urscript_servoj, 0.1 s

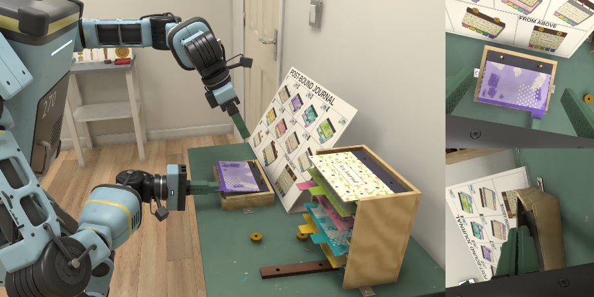R joints 42 30 -75 111 -56 -74 1, 464 -102 57, 99 0 -13, -13 0 -99, 1. L joints 109 7 -90 87 64 -86 -99, 548 -35 199, 41 0 -91, 0 -100 0, 110. Torso joints 450. Base. Camera 390 -822 543, 12 88 -46, 99 -16 -3
servoj([0.7256, 0.5190, -1.3112, 1.9361, -0.9770, -1.2952, 0.0145]) # right
rq_move(253) # right
servoj([1.9002, 0.1236, -1.5713, 1.5270, 1.1166, -1.4959, -1.7249]) # left
rq_move(0) # left
set_torso([0.450])
set_base([0.000, 0.000, 0.0000])

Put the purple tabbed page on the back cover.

servoj([0.7215, 0.5193, -1.3124, 1.9291, -0.9822, -1.2918, 0.0225]) # right
rq_move(255) # right
